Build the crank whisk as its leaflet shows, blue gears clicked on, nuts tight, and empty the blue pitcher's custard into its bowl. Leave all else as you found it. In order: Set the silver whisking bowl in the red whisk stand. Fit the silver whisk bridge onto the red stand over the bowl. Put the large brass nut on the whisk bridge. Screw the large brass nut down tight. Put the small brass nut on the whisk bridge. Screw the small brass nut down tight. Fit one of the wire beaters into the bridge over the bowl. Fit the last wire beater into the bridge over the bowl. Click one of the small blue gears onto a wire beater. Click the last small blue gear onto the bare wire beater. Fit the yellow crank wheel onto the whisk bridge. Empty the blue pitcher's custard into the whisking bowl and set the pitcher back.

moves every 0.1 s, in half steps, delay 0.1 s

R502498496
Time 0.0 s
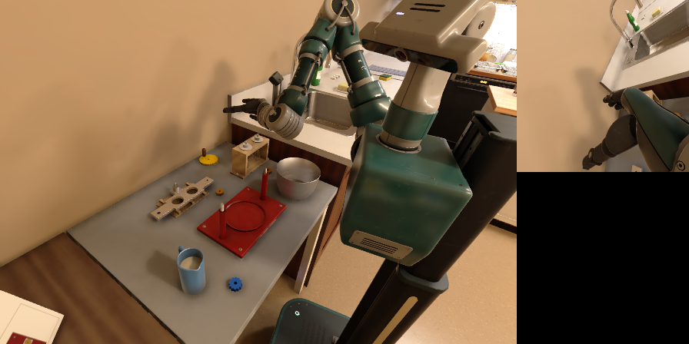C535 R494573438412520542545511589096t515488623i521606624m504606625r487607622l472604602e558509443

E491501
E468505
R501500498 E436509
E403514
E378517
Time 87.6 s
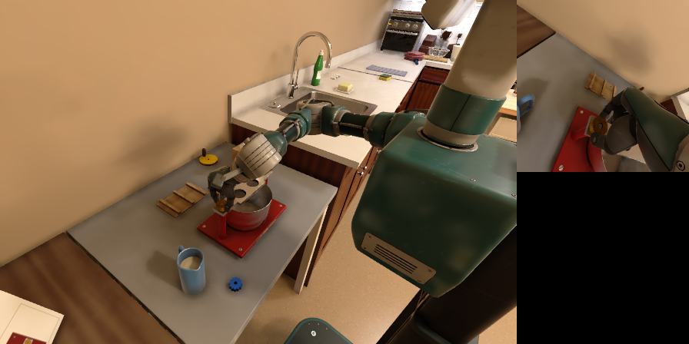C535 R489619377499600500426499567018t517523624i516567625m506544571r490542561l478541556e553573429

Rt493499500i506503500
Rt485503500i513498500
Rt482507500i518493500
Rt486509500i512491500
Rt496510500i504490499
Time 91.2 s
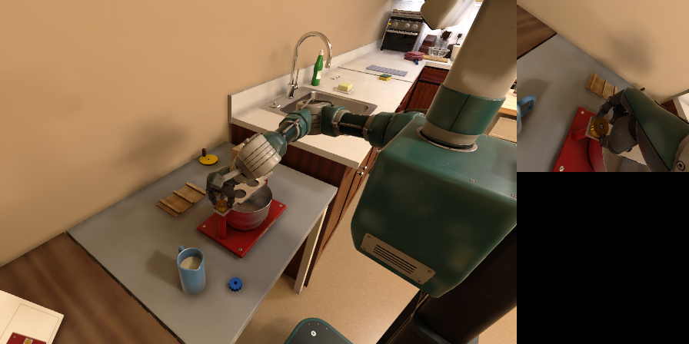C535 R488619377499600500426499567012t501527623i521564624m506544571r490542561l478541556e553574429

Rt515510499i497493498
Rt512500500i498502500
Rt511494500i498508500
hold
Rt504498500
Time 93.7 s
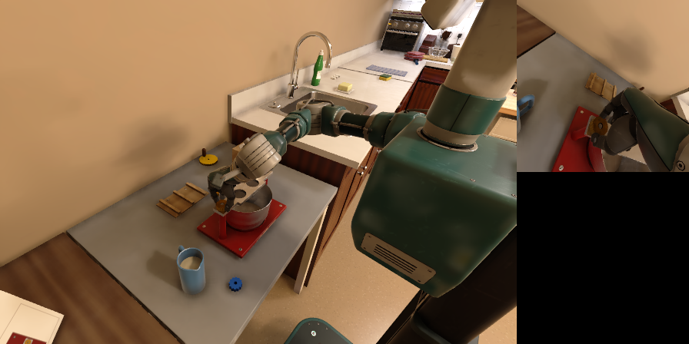C535 R489619377499600500426499568016t515524624i516566625m506543568r490540560l479539555e553573429

hold
Rm500500497r500501498l500501498
hold
hold
Rm500501499r499501499l500501499
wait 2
Rm500501499r500502499l500501500
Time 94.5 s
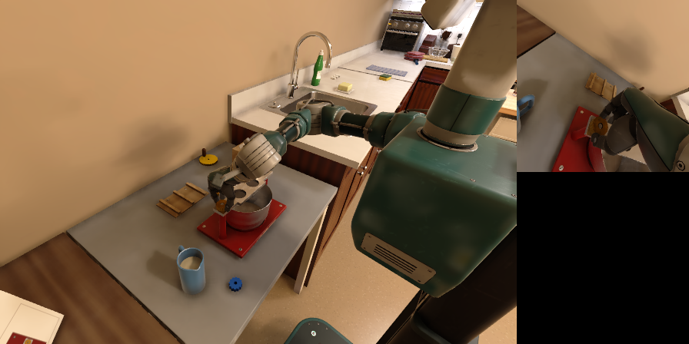C535 R489619377499600500426499568017t515524624i515566625m506545563r490542556l478542551e553573429

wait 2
Rt501508498i501493498m500499502r500499501l500499501
Rt500496500i500504500m500499503r500498502l500499502
Rt498495500i502505500r500499503
Rt493497500i507503500m500500503r500499503l501500502
Rt487502500i513498500
R500500497t485506500i515494500m500500502r500500502l501500502
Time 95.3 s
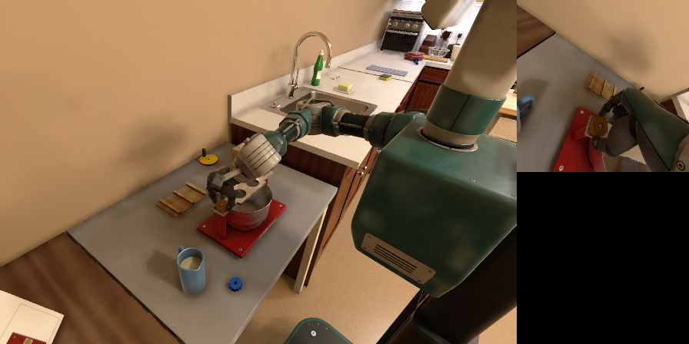C535 R488619377499600500426499568023t511519624i521570625m506544566r490541559l478541553e553573429

Rt490508500i510492500
Rt498510500i501490499m500500501r500500501l500499501
Rt507514499i494487497m500500501
Rt511516498i492485495m500500501r500500501
Rt513511499i493489496m500500501
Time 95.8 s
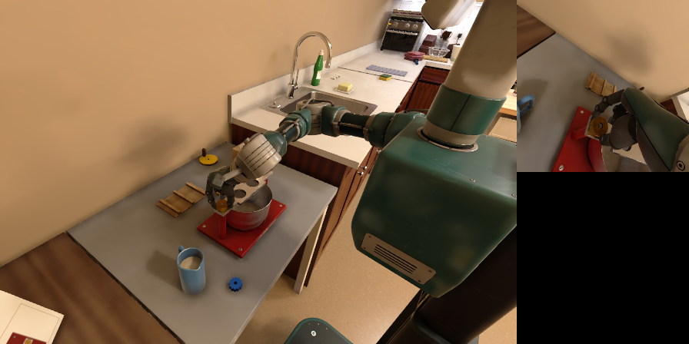C535 R489619377499600500426499568008t500529624i531559625m506544568r490541561l478540555e553573429

Ri493489496l500500501
Rt513511498i492489495m500500501
Rt514511497i492489495
Rt516512497i492489495
Rt517512497i493489495
Rt518513497i493488495
Rt519514497i495487496
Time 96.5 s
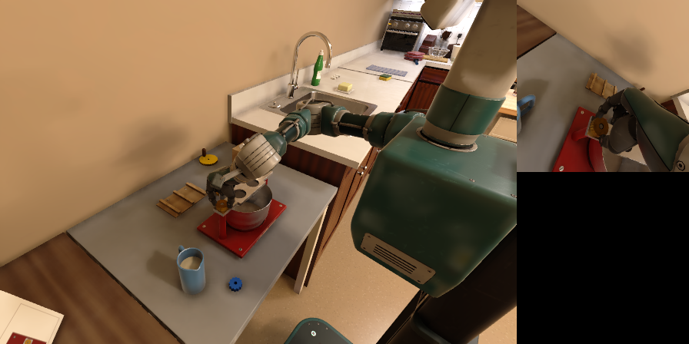C535 R488619377499600500426499567011t501527623i523562625m506544570r490541562l478540556e553574429

hold
Rt515512498i499488496
Rt511503500i499497499r500500501l501500500
Rt511494501i498505500
Rt511493501i499506500
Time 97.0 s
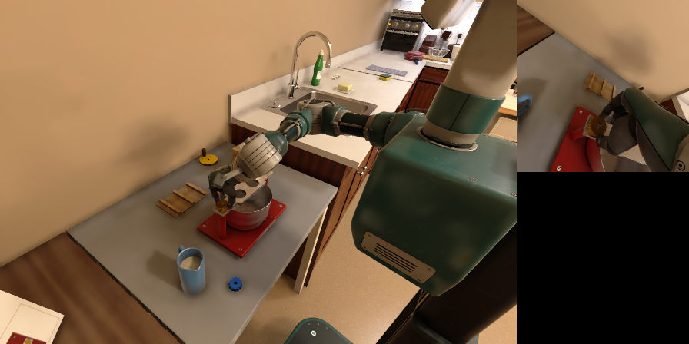C535 R489619378499600500426499567014t506525623i516564625m506544570r490541562l478540556e553573430

hold
Rt501498500
Rt499500500
Rt500501500
Rt500501500i500501500m500500501
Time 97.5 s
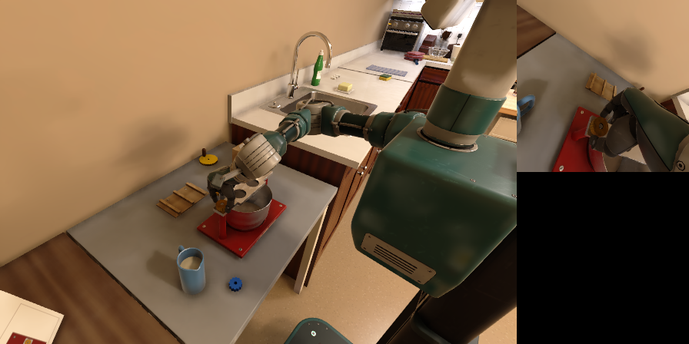C535 R488619377499600500426499567024t517519624i515570625m506544570r490541563l479540556e553573429

Rt499502500i500502500m500499504r500500502l500499502
Rr500499503l500499503
Rt499498500i500504500m500500502r500500502
Ri500504500m500500502r500500502
hold
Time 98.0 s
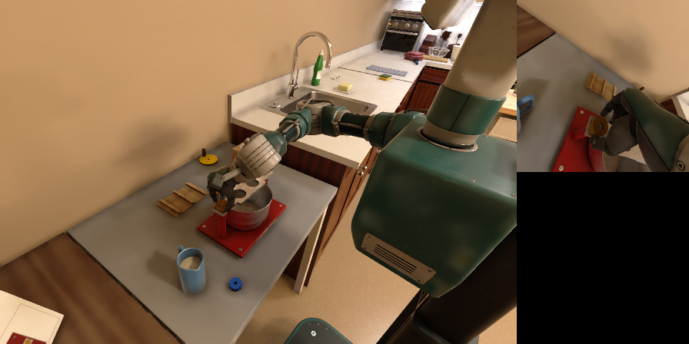C535 R488619377499600500426499568024t516520624i515574625m506543573r490541565l478539559e553573429

Rm500500501
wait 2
R500494497
R500476500500498500500
R498460510500492500500
R496460530500480500500
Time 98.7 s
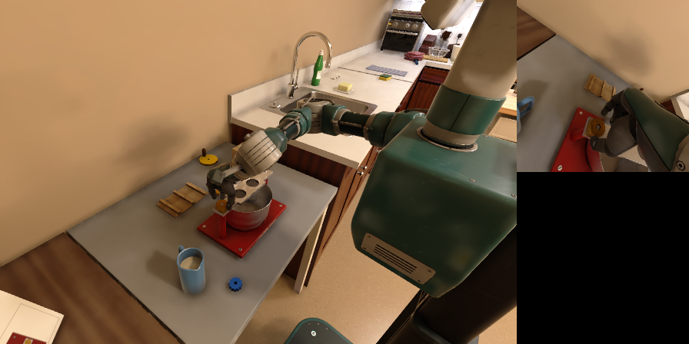C535 R488616377499600500425499566027t515518624i515576625m506543574r490541566l478539559e553572430

R494466548500470500500
R493468556500466500500
R492468558501464502500e560470538
R490468556501464502500e559472534
R490470556500464500500
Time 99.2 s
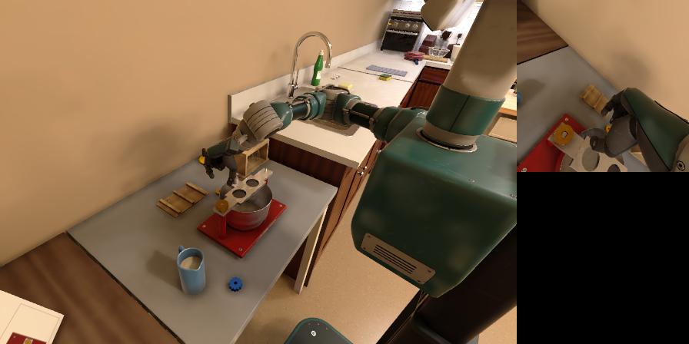C535 R486607392499600500409499542027t515518624i515576625m506543574r490541566l478539559e566565440

R489476557500464500500
R490488556501464502500
R492512549501464502500
R494536542502464499500
R493550538502464499500
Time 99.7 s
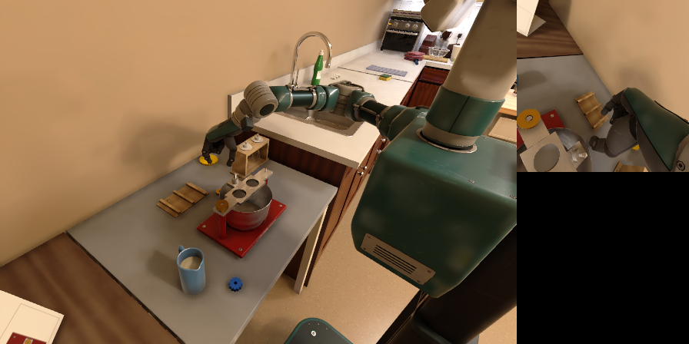C535 R484605407500600500400500509027t515518624i515576625m506543574r490541566l478539559e579564445

R493556535501464502500
R495558534501464502500
R495556534500464500500
R493554532500464500500e502522496
R493556532501464502500e498522494
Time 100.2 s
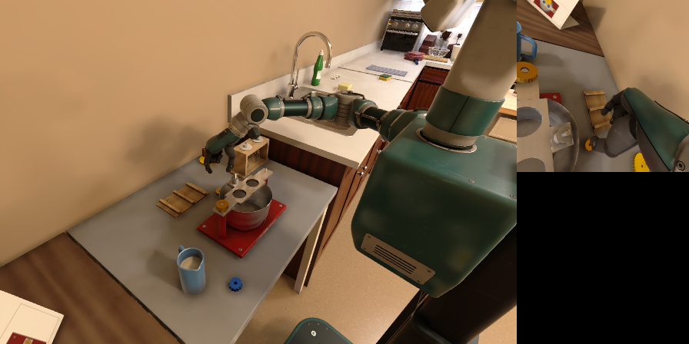C535 R483620417500600500403500475027t515518624i515576625m506543574r490541566l478539559e584571446

R495556534501464502500
R495556534500464500500
R495552531500464500500
R495548525501468502500
R496542517503480500500
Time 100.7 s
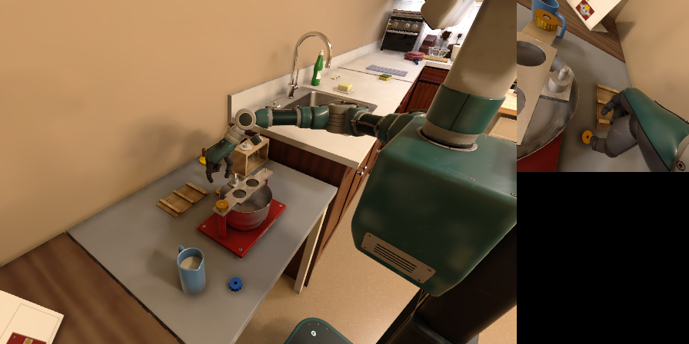C535 R481636426500600499417500445027t515518624i515576625m506543574r490541566l478539559e581579443

R498534507503490500500
R501520502
hold
R500498497500500500500
hold
R499502498
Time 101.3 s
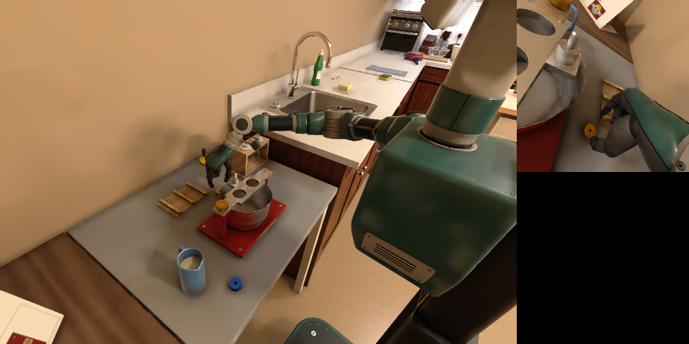C535 R481642428500600500421500439027t515518624i515576625m506543574r490541566l478539559e579583441

R501516502
R503530503
R501538502
R500538500
R502532499
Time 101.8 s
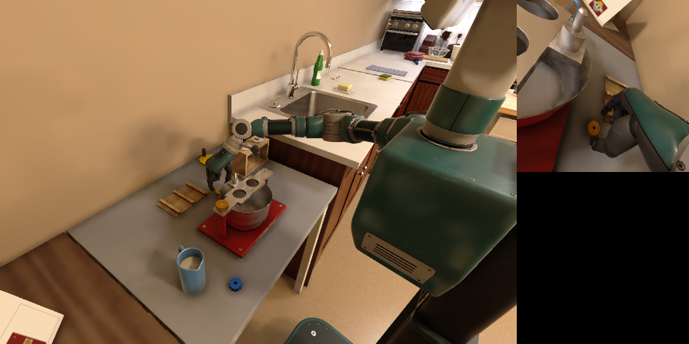C535 R481648429500600500421500439027t515518624i515576625m506543574r490541566l478539559e578586440

R500524497
R500512497
hold
hold
hold
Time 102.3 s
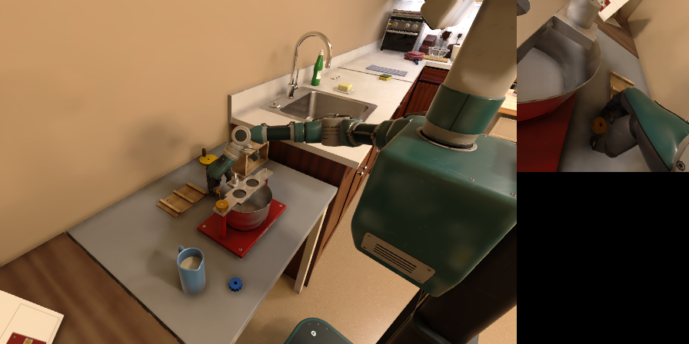C535 R481653429500600500421500439027t515518624i515576625m506543574r490541566l478539559e577589438

Rt500503500i500497500
Rt500505500i500496500
Ri500496500
Rt500504500i500496500
Rt500504500i500496500
Ri500496500
Rt500504500i500496500
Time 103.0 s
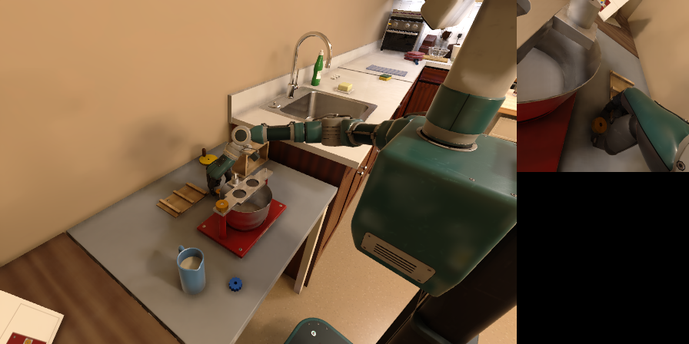C535 R481653429500600500421500439018t515524624i515570625m506543574r490541566l478539559e578589438

Rt500504500i500496500
Rt500504500i500496500
Rt500499500i500498500
Rt500505499i501495499m500500499r500500499
Rt500511497i501490497m500500497r500500497l500500498
R500494497t501515496i502487496l501500497
R503472497m500500497r500500497e502482509
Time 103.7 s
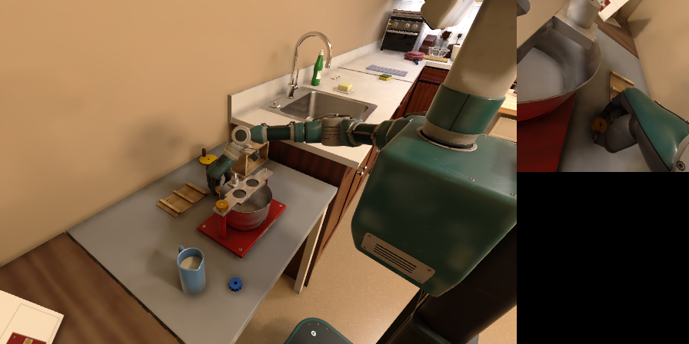C535 R481653429500600500421500439011t515528624i515565625m507543572r490541564l478539558e578589438

R509446495t501514496i502487496m500500497r500500497l501501498e512470516
R525422492m500500497r500500497l501501498e531462523
R542408490m500500497r500500497l500500498e545458527
R547400491m500500497r500500497l500500498e549456526
R549400489e547456523
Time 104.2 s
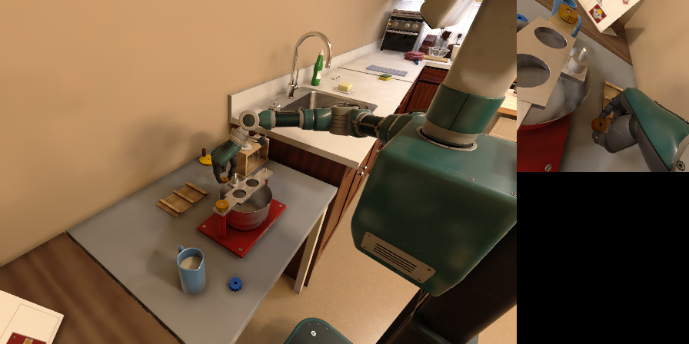C535 R487635428500600500421500439011t515529624i516565625m507543568r490540560l479540554e584580444

R550400488m500500497r500501497l500501498e548458519
R556406488e551458516
R573426484
R589450481m500501498r499501499l500501499
R598474482
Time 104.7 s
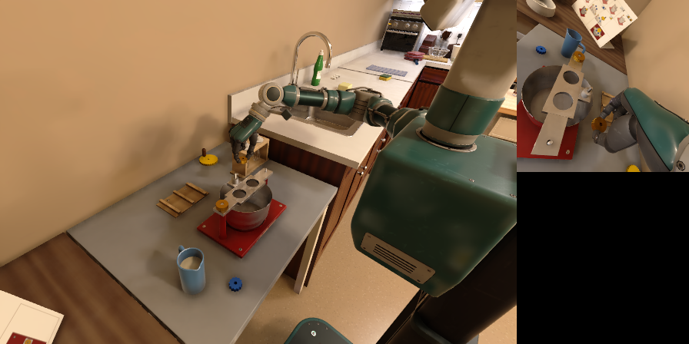C535 R504612425500600500421500439011t515529624i516565625m507543564r491541557l479541552e600569449

R591494482
R562512486
R532520491
R512514495
R503504497
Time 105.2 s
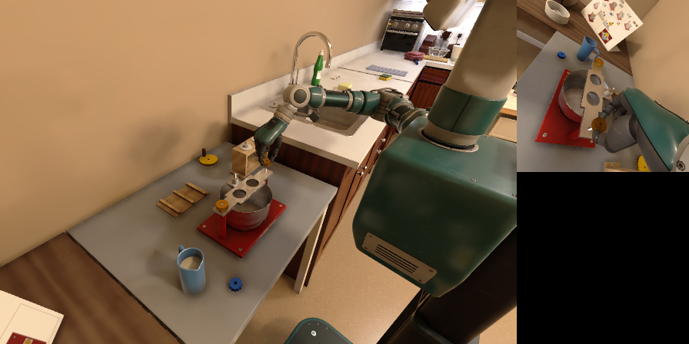C535 R521612422500600499421500439011t515529624i516565625m507544563r490542556l478542551e619568448

R500498497502500499500
hold
hold
R500500497
R500504497
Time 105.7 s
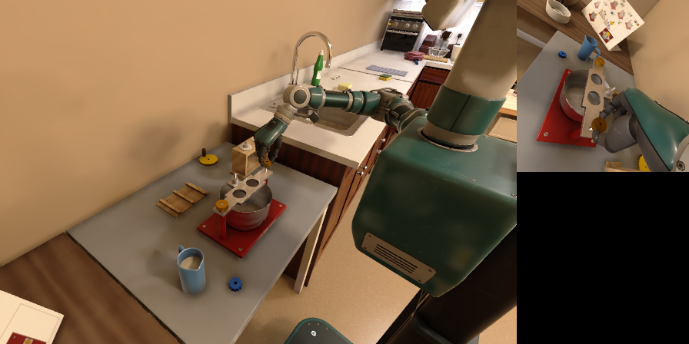C535 R521612422501600500421500439011t515529624i516565625m507544563r490542556l478542551e619568448

R499510498
R499510498
R500510497
R500510497
R500510497
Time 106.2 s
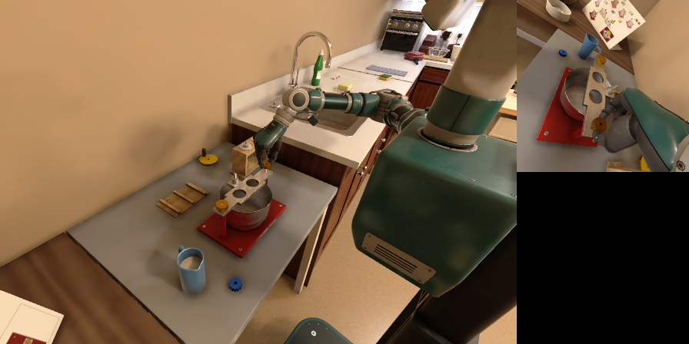C535 R521615422501600500421500439011t515529624i516565625m507544563r490542556l478542551e619569448

R500510497
R500510497
R500510497
R500510497
R500510497
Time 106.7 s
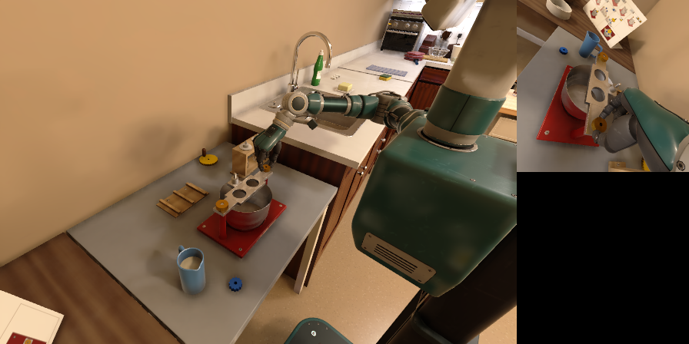C535 R521618422501600500421500439011t515529624i516565625m507544563r490542556l478542551e619570448

R500508494t502514496m500501500r500501499
R500498497
R500498497
hold
hold
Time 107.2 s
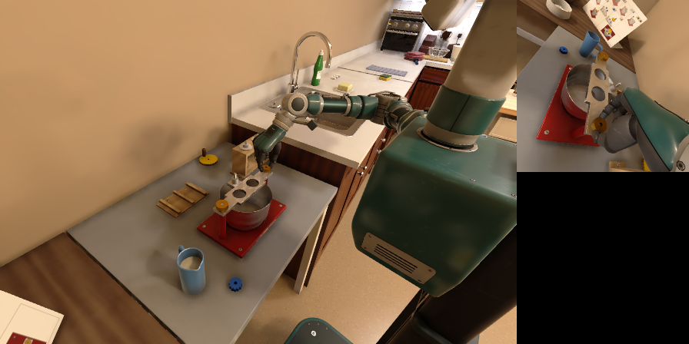C535 R521618422500600500421500439012t516529624i516565625m507545563r490543556l478542551e619570448

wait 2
Rt501516496i502485496
Rt501505499i501495499m500500501r500500501l500500501
Rt500495500i500505500m500500502r500499502l500499502
Rt498496500i503504500m500500503r500499503
Rt492498500i508502500m500500503l501499502
Rt486503500i513497500r500500502
Rt485507500i513493500m500500502l501500502
Rt492508500i508492500r500500501
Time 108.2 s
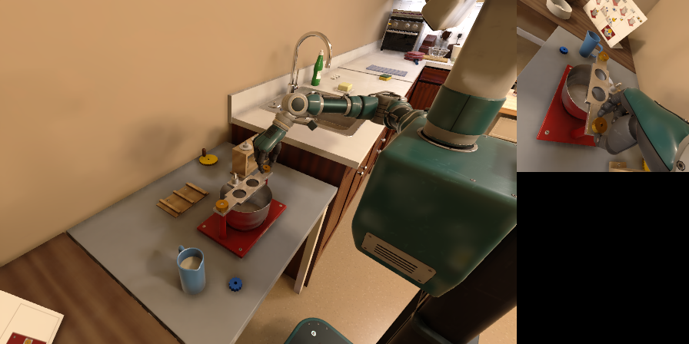C535 R521619422501600500421500439016t507525624i524568625m507545567r490542559l479540554e619570448

Rt502511499i500490498r500500501
Rt509514498i493487496m500500501
Rt512515498i492486495r500500501
R500498494t513509499i493490497l500500501
Ri494490496m500500501
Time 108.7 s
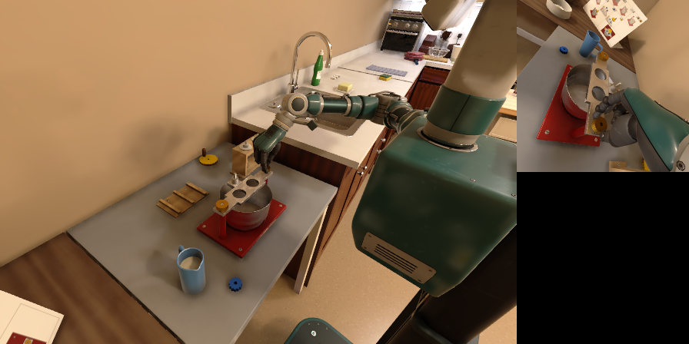C535 R521619422501600500421500439003t501534624i529558624m507545568r490542561l479541555e619570448

Rt514510498i494490496
Rt514512497i494490495
Rt514513496i493489495
Rt514514495i493488495
Rt514515495i494487495
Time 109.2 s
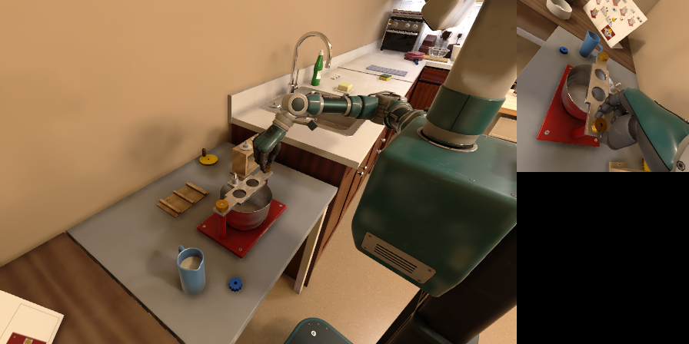C535 R521619422501600500421500439009t506530625i524562625m507545569r490542561l478541556e619570448

Rt513517495
hold
Rt504500499i499502500
Rt501497499i499505500
Rt499496499
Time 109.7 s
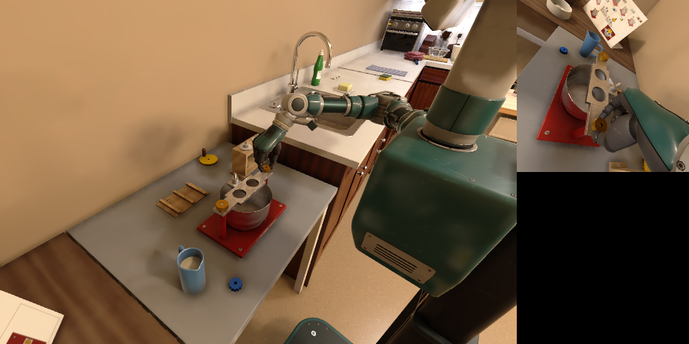C535 R521619422501600500421500439013t517527625i515565625m507545569r490542561l478541556e619570448

Rt494498500i505502500
Rt487502500i511499500r500500501
Rt484506500i515494500
Rt488508500i512492500
R500500497t497510500i504491499
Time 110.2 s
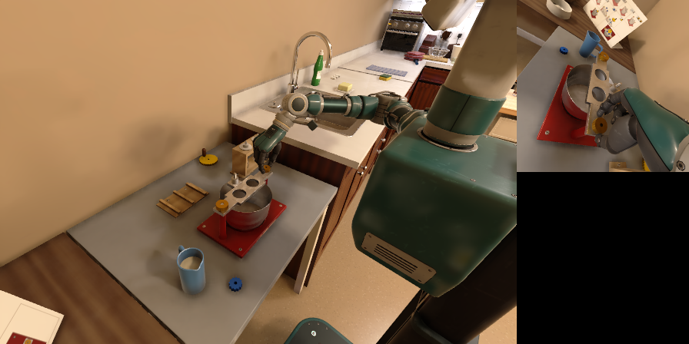C535 R521618422501600500421500439015t505527624i526567625m507545569r490542562l478541556e619570448

Rt506513499i496488497
Rt511515498i492486495
Rt513510499i493490497
Rt513509499
Rt514510498i494491496
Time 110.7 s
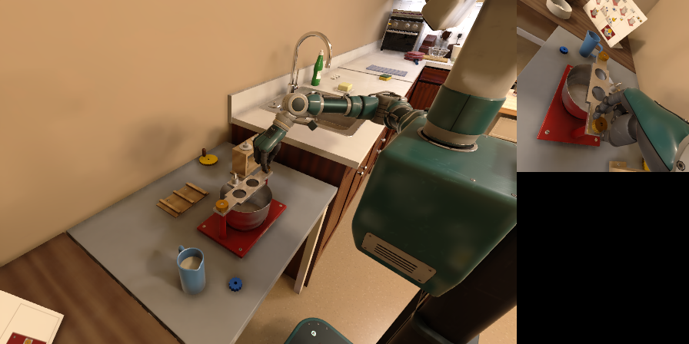C535 R521619422501600500421500439003t501534624i529558624m507545569r490542562l478541556e619570448

Rt513512497i494490495
Rt514513496i494490495
Rt514514495i494489495
Rt513515495i494488495
hold
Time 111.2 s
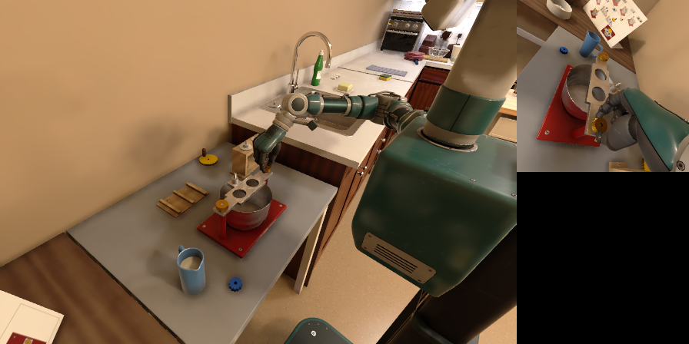C535 R521619422501600500421500439010t509529625i522563625m507545569r490542562l478541556e619570448

Rt510517494
Rt504500499i498501500
Rt503497499i498504500
Rt501496500i498505500
Rt497497500i502503500
